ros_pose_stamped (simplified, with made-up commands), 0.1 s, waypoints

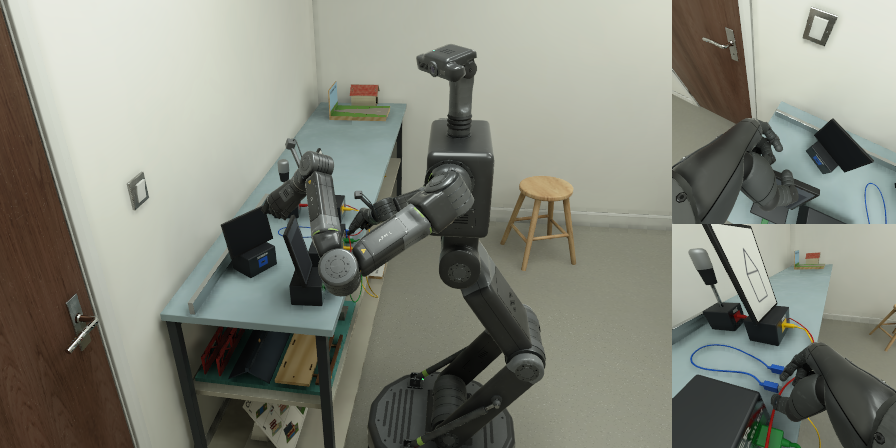R 353 -285 53, 64 1 -77, 3 -100 1, 11, tips 15 28 125, 15 65 125, 6 44 74, -10 40 66, -22 40 59. L 484 97 332, 22 -66 -72, -76 -58 30, 17, tips 17 -25 106, 17 -69 107, 6 -43 74, -10 -40 66, -21 -39 60. Base. Camera 17 1538 1078, 18 -86 -47, -98 -18 -5
right_pose: {position: {x: 0.3526, y: -0.2851, z: 0.0528}, orientation: {x: -0.940, y: -0.017, z: -0.342, w: 0.001}}
right_gripper: {position: 0.0115}
right_thumb: {thumb_x: 0.0151, thumb_y: 0.0280, thumb_z: 0.1246}
right_index: {index_x: 0.0153, index_y: 0.0653, index_z: 0.1251}
right_middle: {middle_x: 0.0062, middle_y: 0.0437, middle_z: 0.0741}
right_ring: {ring_x: -0.0097, ring_y: 0.0400, ring_z: 0.0658}
right_little: {little_x: -0.0216, little_y: 0.0395, little_z: 0.0593}
left_pose: {position: {x: 0.4841, y: 0.0969, z: 0.3317}, orientation: {x: 0.854, y: -0.363, z: 0.248, w: 0.278}}
left_gripper: {position: 0.0166}
left_thumb: {thumb_x: 0.0166, thumb_y: -0.0247, thumb_z: 0.1064}
left_index: {index_x: 0.0172, index_y: -0.0693, index_z: 0.1072}
left_middle: {middle_x: 0.0064, middle_y: -0.0432, middle_z: 0.0742}
left_ring: {ring_x: -0.0097, ring_y: -0.0398, ring_z: 0.0663}
left_little: {little_x: -0.0214, little_y: -0.0387, little_z: 0.0596}
base: {forward: 0.0000, left: 0.0000, turn_left: 0.000}

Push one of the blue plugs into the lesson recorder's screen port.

right_pose: {position: {x: 0.3736, y: -0.2950, z: 0.0375}, orientation: {x: -0.939, y: -0.018, z: -0.342, w: -0.003}}
right_gripper: {position: 0.0111}
right_thumb: {thumb_x: 0.0152, thumb_y: 0.0283, thumb_z: 0.1249}
right_index: {index_x: 0.0157, index_y: 0.0653, index_z: 0.1255}
right_middle: {middle_x: 0.0061, middle_y: 0.0436, middle_z: 0.0741}
right_ring: {ring_x: -0.0098, ring_y: 0.0399, ring_z: 0.0656}
right_little: {little_x: -0.0214, little_y: 0.0395, little_z: 0.0594}
left_pose: {position: {x: 0.4851, y: 0.0964, z: 0.3314}, orientation: {x: 0.854, y: -0.363, z: 0.250, w: 0.278}}
left_gripper: {position: 0.0168}
left_thumb: {thumb_x: 0.0165, thumb_y: -0.0243, thumb_z: 0.1067}
left_index: {index_x: 0.0169, index_y: -0.0691, index_z: 0.1068}
left_middle: {middle_x: 0.0064, middle_y: -0.0433, middle_z: 0.0738}
left_ring: {ring_x: -0.0098, ring_y: -0.0397, ring_z: 0.0662}
left_little: {little_x: -0.0212, little_y: -0.0386, little_z: 0.0597}
base: {forward: 0.0002, left: 0.0003, turn_left: 0.000}
